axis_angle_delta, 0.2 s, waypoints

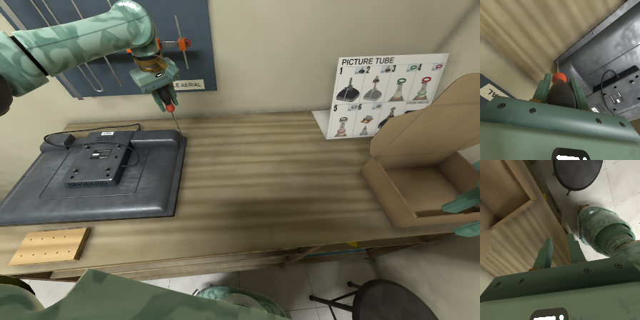R 355 -328 968, -1 1 -100, -100 0 1, 30. L 609 335 923, 5 0 -100, -79 61 -4, 35. Base. Head 11 53. Camera 184 15 1262, 59 12 -80, 20 -98 0

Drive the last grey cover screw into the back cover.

right position: 0.0 0.0 0.0
left position: 0.1 -0.2 0.0; rotation: -0.13 -0.04 0.99 30.3; gripper: 0.0
base: 0.0 0.0 0.0
